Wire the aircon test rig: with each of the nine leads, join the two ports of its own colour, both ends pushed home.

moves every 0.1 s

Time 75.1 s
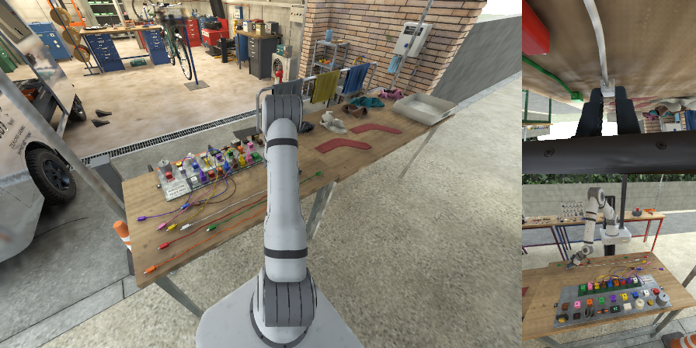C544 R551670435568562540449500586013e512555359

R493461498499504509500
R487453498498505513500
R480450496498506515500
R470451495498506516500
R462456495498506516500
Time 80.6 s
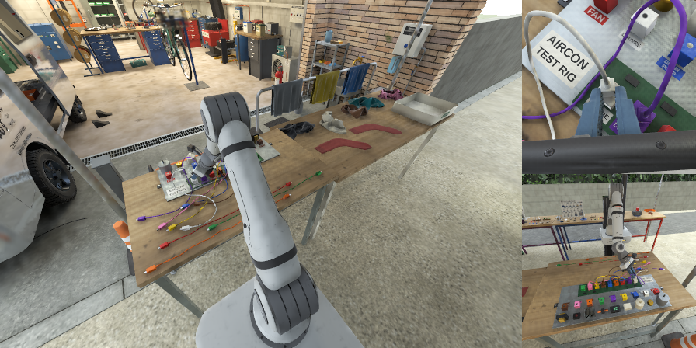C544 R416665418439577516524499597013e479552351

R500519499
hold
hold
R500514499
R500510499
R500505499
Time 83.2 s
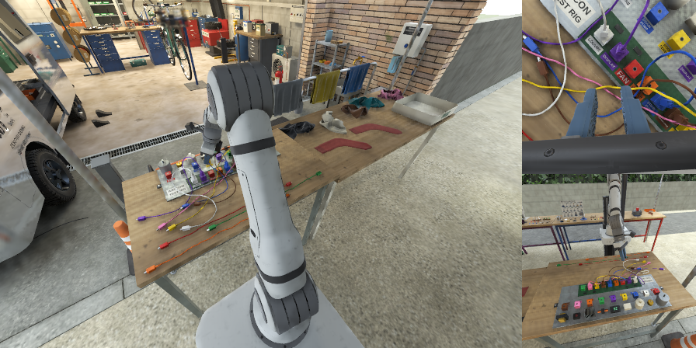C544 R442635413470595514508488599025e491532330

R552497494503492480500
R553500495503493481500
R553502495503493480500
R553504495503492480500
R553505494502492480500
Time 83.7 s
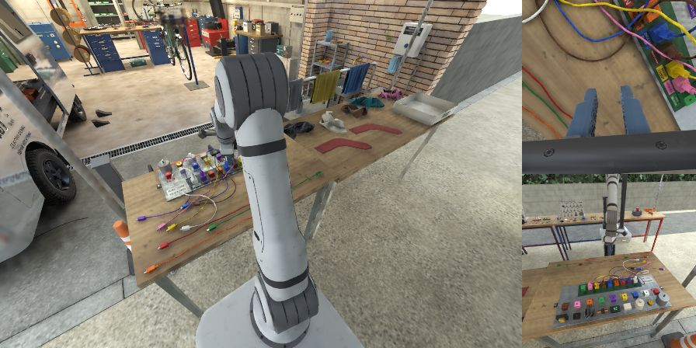C544 R469634410502598517490483598025e496528324

R553505495502493481500
R552505495503493480500
R552507496503492480500
R551510496503492480500
R550515497503492481500
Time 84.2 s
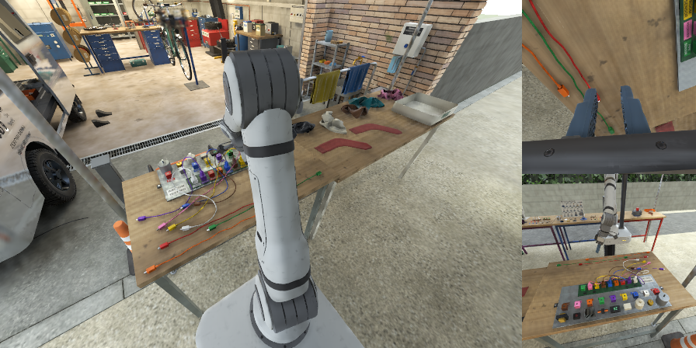C544 R496637408532592524472485595025e499527322

R548519497503493481500
R545524499502493480500
R541528500502493480500
R535533501502492481500
R530536502503493481500
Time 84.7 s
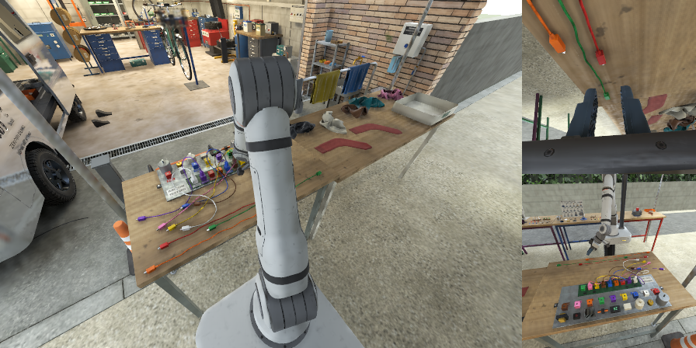C544 R516647407554577532458492590025e499531331

R523535503502493483500
R516532504502494486500
R510525503501497491500
R506520501501499495500
R503511501
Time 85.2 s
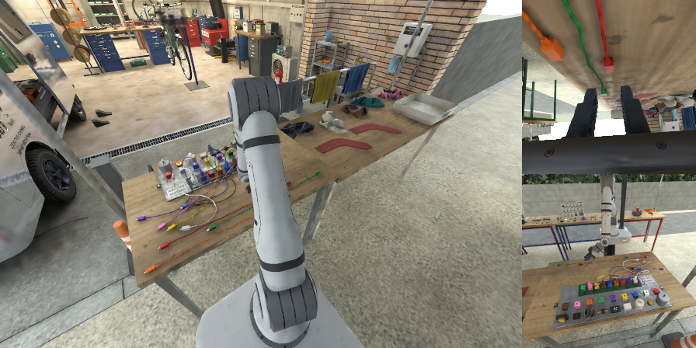C544 R525663409568561540449500586025e495543346

hold
hold
hold
R505504503
R511509507
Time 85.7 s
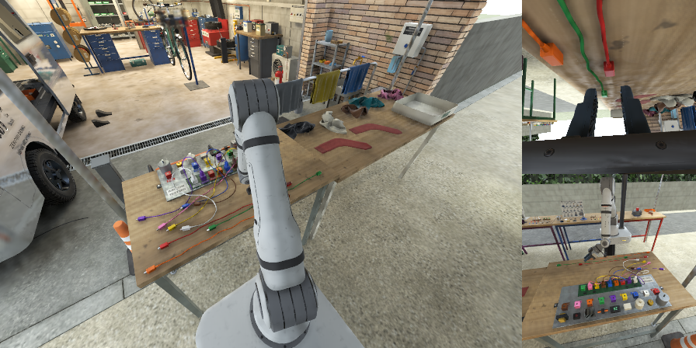C544 R526664409568561541449500586025e496544348

R516513510499500501500
R517514511
R515514510
R511513508
R508511505
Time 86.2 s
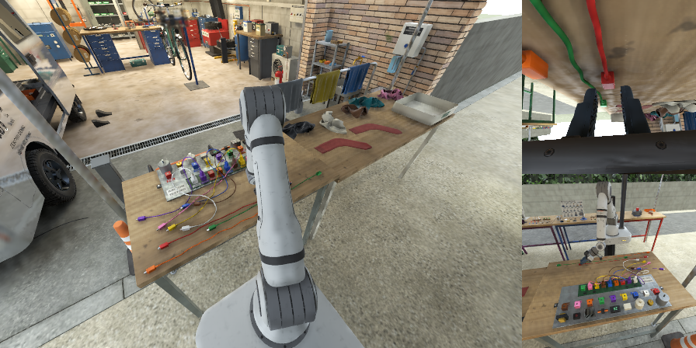C544 R534672414568562540449500586025e500550354

R505508502
hold
hold
hold
R500500500500500500476
hold
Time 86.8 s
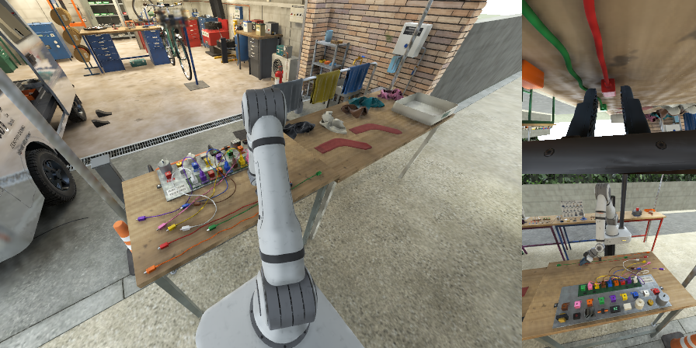C544 R535674415568562540449500586025e501551356

hold
hold
hold
hold
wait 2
R500490500
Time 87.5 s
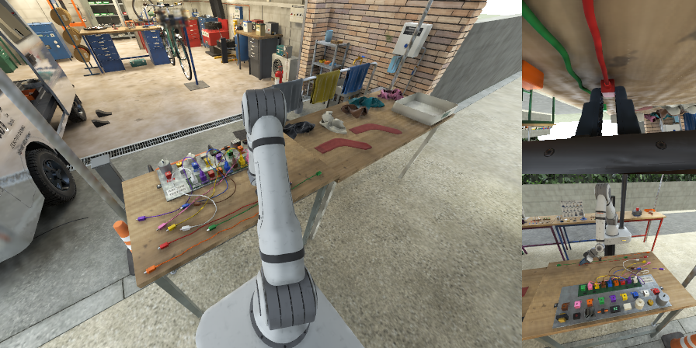C544 R535674415568562540449500586013e501551356

R499480500500500501500
R497469500500503506500
R494464500500506511500
R489458501500508515500
R484455501500509517500
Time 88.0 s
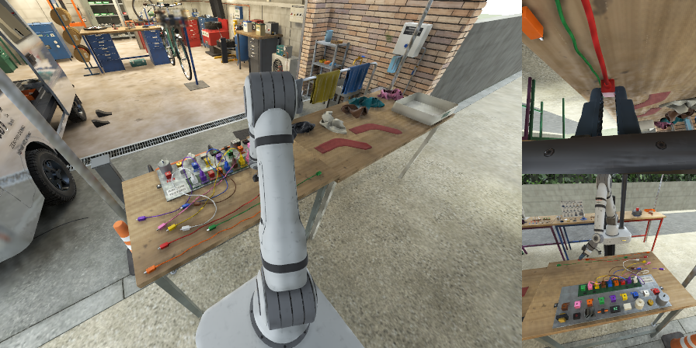C544 R532656415560572535457493590013e503539343

R478456502500509518500
R473459503500509518500
R466464505500509517500
R460468506500509517500
R455474506500509518500
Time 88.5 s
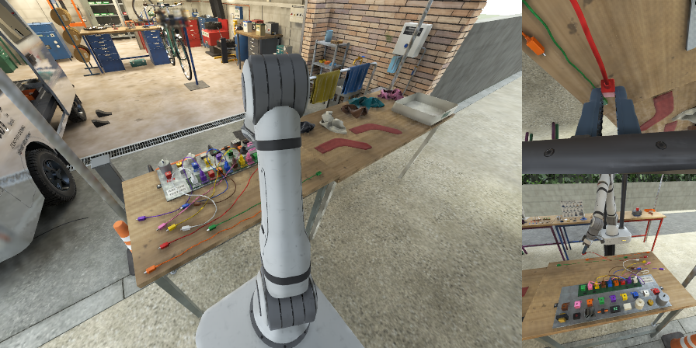C544 R515637417540588527475482595013e504529329

R453479506499509518500
R451485507499509518500
R448490508499509518500
R447493507500509518500
R447495507500509518500
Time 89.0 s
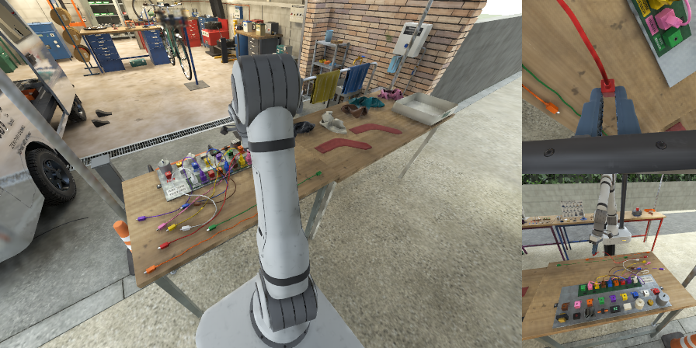C544 R489631421515596523497478597013e500529328

R447497507500509518500
R446498508499509518500
R446497508499509518500
R446497508500509518500
R447499508500510518500
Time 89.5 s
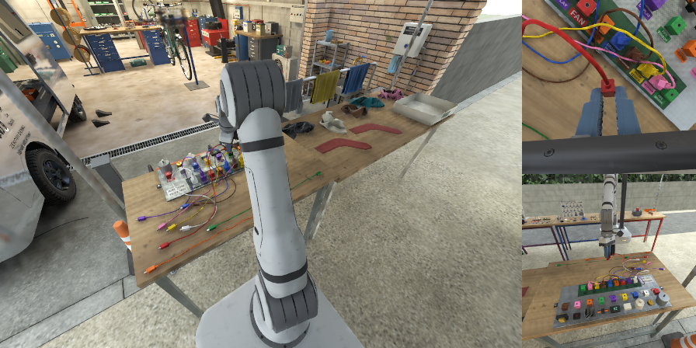C544 R462629425488597522519480596013e495532331

R447502509500510518500
R449509509500509518500
R453518508500509518500
R461529507500509518500
R470538506500509518500
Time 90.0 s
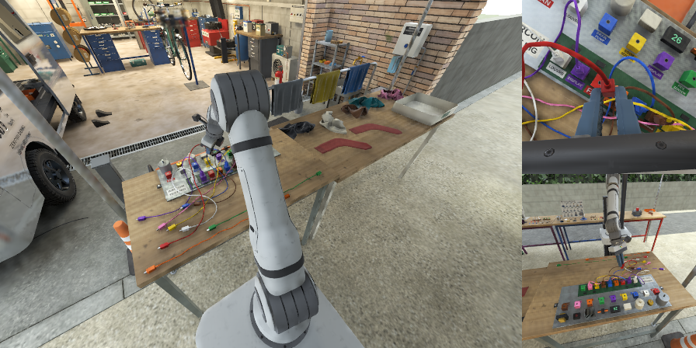C544 R438637430462589526538489592013e490537338

R481544504499509517500
R490544502499509516500
R497539501500507512500
R500533501500505508500
R501525500
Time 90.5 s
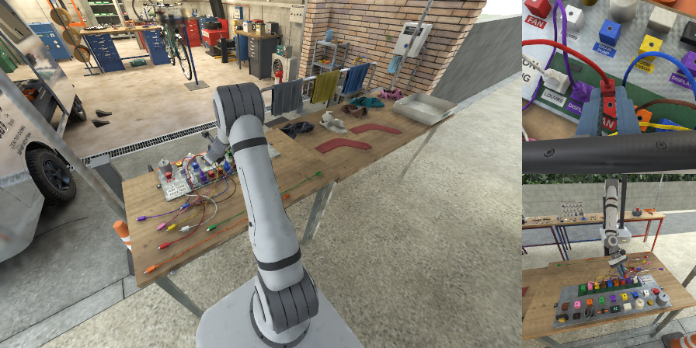C544 R433656431447579531550500587013e488546347

R500519500
R500510500
hold
hold
hold
R504502496
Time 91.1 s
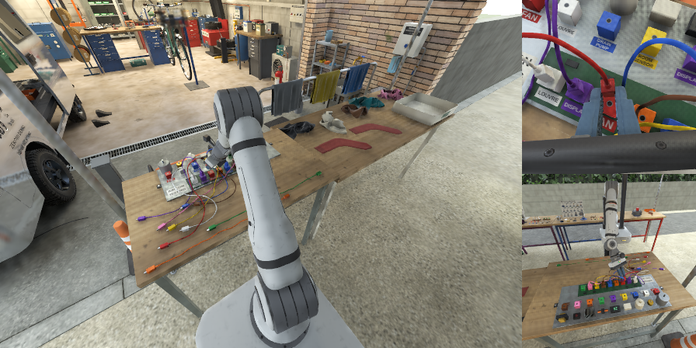C544 R433660431447579531550500587013e487548350

R508504494
R508504494
R505502496
R502503498
R501503499
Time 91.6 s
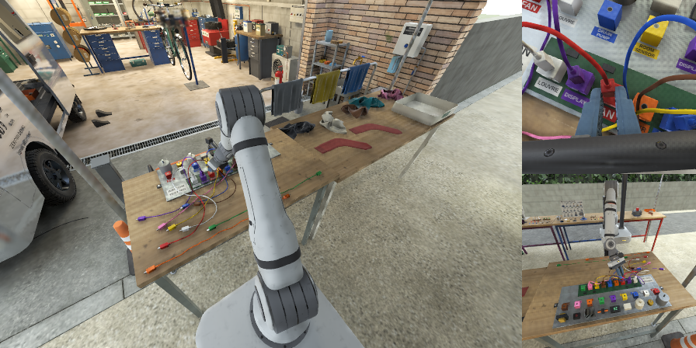C544 R436662429447579531550500587013e488548349

R501505500
R501506500
R500508500
R500512499
R500516499
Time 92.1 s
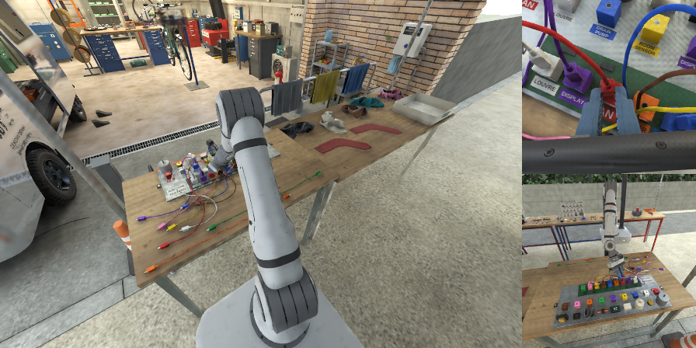C544 R436664430446578532550499587013e488549351

R500518499
R500518499
hold
hold
R500513499
R500509499
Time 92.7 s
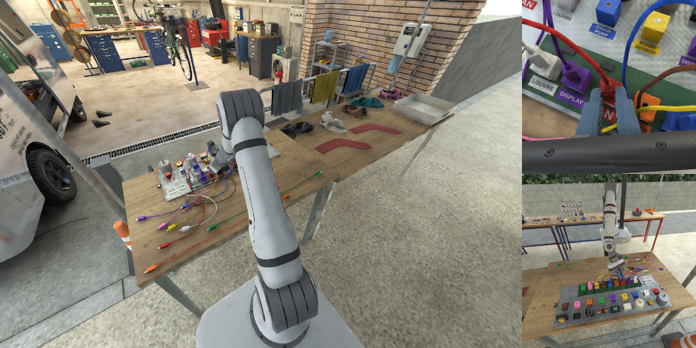C544 R436665430445577532550499587013e488550352

R500505499
R500501499
R500498499
hold
hold
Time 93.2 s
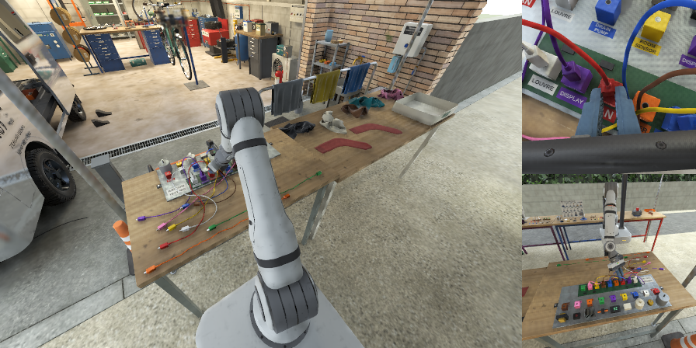C544 R436665429447579531550500587013e488550351

R500497499500500501511
hold
hold
R501499499
R502499499
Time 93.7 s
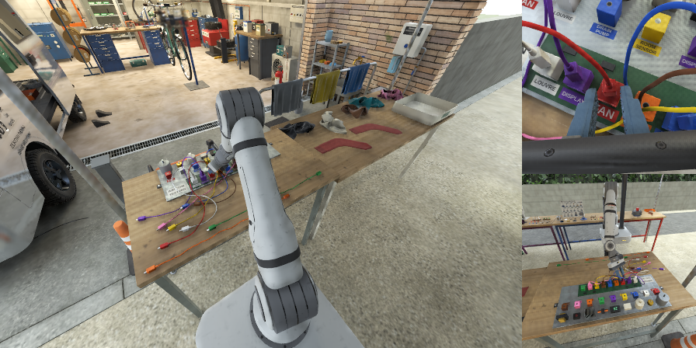C544 R436664429446578531550500587024e488549351

R506492497
R511482493
R516471491
R518463489500499499500
R517455489500496493500
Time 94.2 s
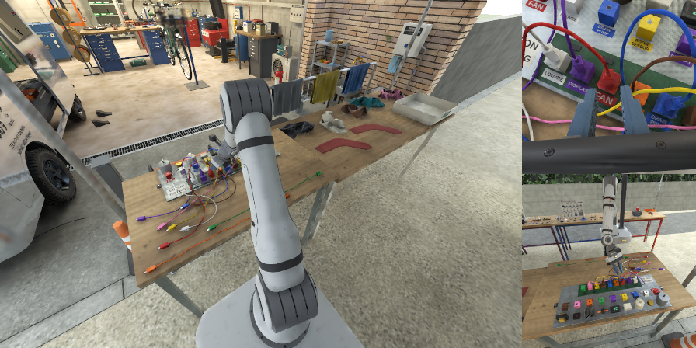C544 R442654426447579531550500587024e492542344

R519453490500493486500
R527456494501491482500
R538464496501491481500
R548476498500491482500
R554486499500490482500
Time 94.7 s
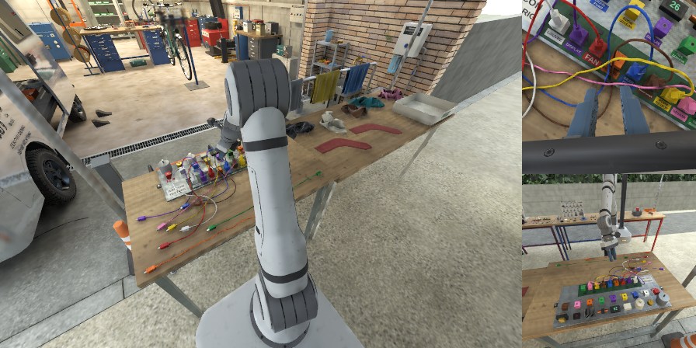C544 R458634422467591526535487593024e498531331

R557495500500490481500
R558499501500490481500
R559502501500490481500
R559504502500490481500
R559505501501491481500
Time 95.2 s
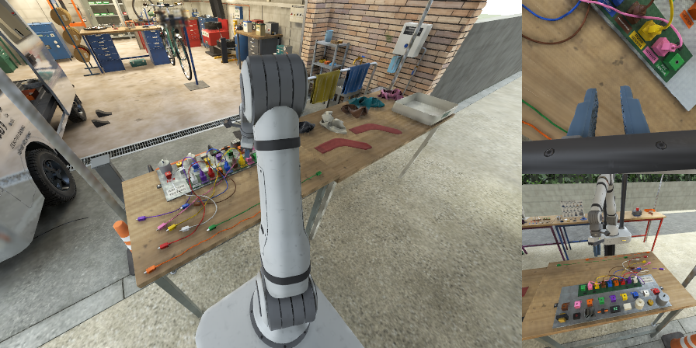C544 R488634422493597522513479597024e504529329

R559505501501491481500
R559504502500490481500
R558504503500490481500
R558504503501490481500
R558505502501490481500
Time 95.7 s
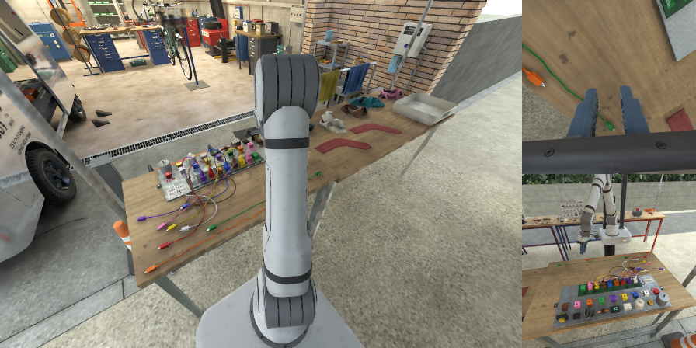C544 R518635423521595524490477597024e509529329

R558506502500490481500
R558509503500491481500
R556513504500491481500
R554518504501490481500
R550524505501490482500
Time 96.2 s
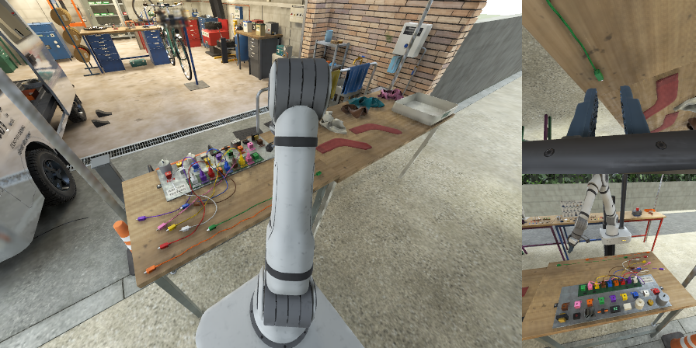C544 R544639424544585529470483594024e515532334

R546531505500490482500
R538536506500491482500
R531539506500491483500
R522537505500492485500
R515533504500494488500
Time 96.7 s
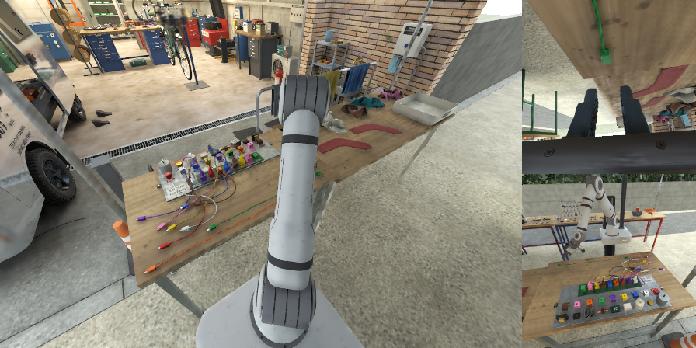C544 R566657427563567539451496587024e521543347

R509527503500496492500
R505520503
R503511501
hold
hold
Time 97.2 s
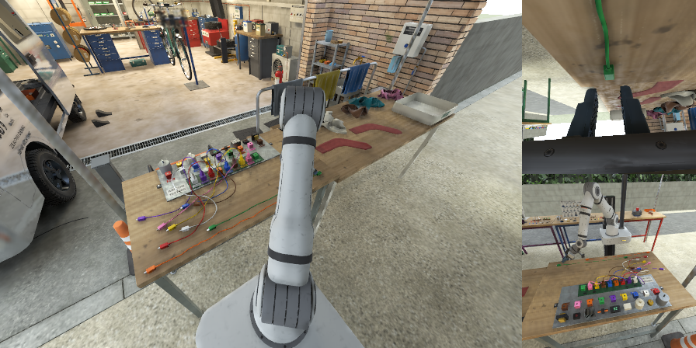C544 R568665428567562541447500585024e522550354

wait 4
R499501500
hold
hold
hold
R507503504
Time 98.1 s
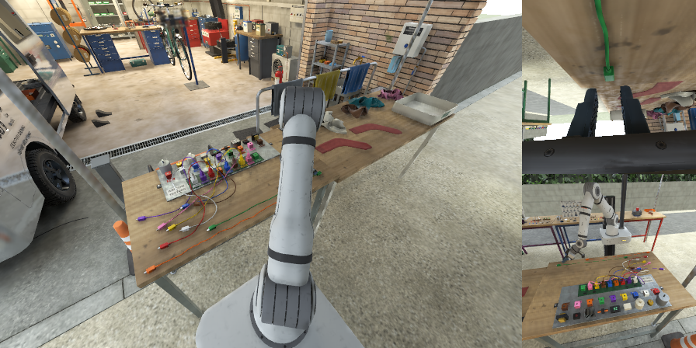C544 R568666428567562541447500585024e522550354

R513507508
R518511511501501499500
R518512512
R516512511
R513511509
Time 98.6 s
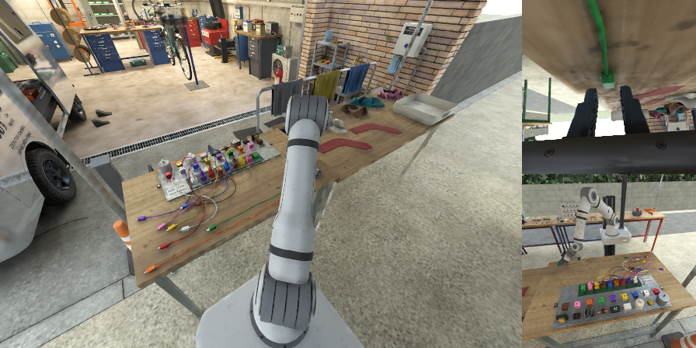C544 R577671433568561541448500586024e527556359

R509509506
R505507503
R502504501
hold
R500500500
R500500500500500500476
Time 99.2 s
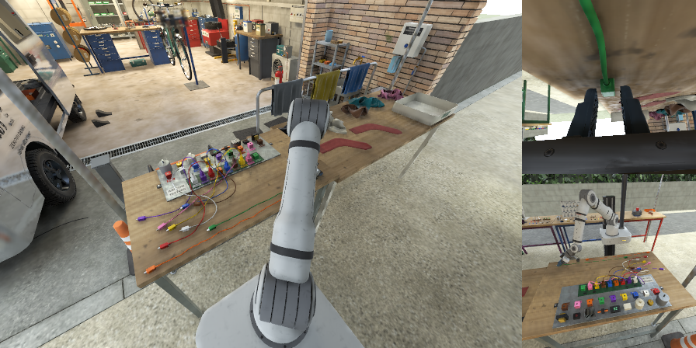C544 R579674435567561541448500585024e529559361

hold
hold
hold
hold
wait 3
R499490500
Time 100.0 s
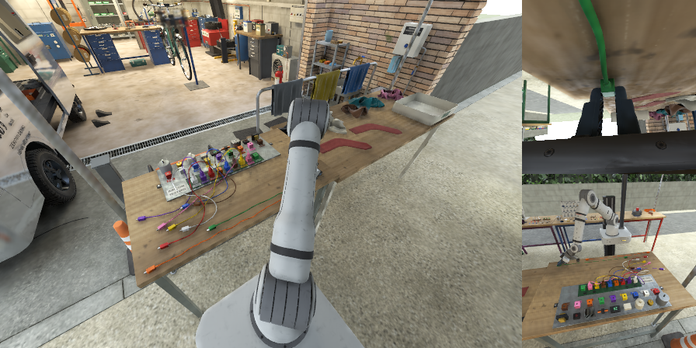C544 R578674435567561541448500585013e529559361

R498480500500501501500
R494470501500504507500
R489468502499507514500
R484467506500509517500
R479470508500510518500
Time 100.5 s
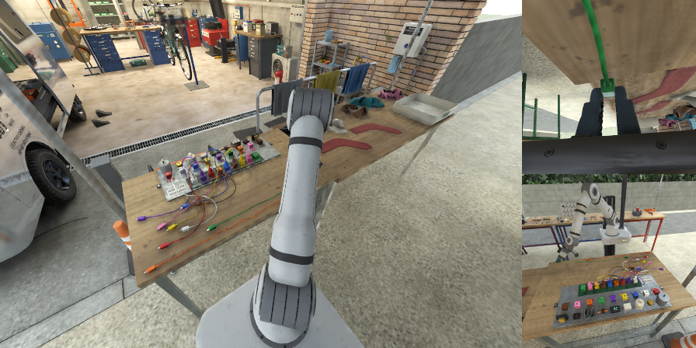C544 R575662435562570536454494589013e526549353

R474473509500510518500
R471476510500509519500
R468480510500509519500
R466483511500509519500
R464486511499510519500
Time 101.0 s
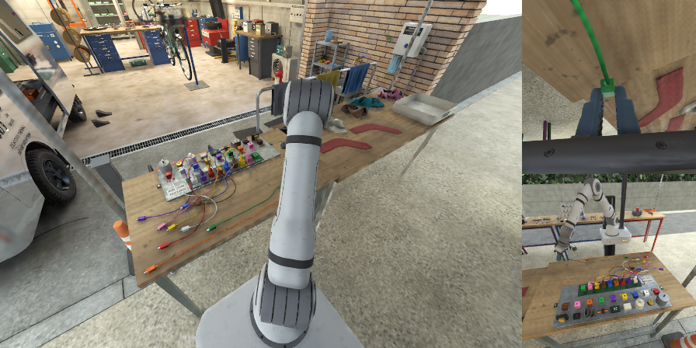C544 R559649441540588527476481595013e523544349

R463487512499510519500
R462489513499509519500
R462490513500509519500
R462492513500510519500
R462493513500510518500
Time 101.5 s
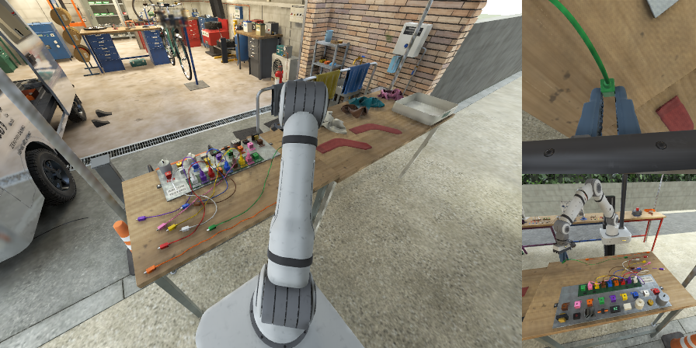C544 R540643447513597522499477597013e521546351

R461494514500509518500
R461494514500509519500
R461496513499509519500
R461498514499510519500
R461502515500510519500
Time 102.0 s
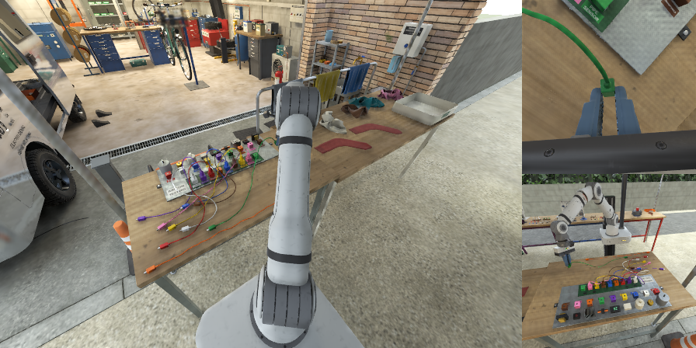C544 R520641454485596522522482596013e520550355

R461505515500509519500
R463509514500509518500
R465514513500509518500
R469520512500510518500
R473524511500510518500
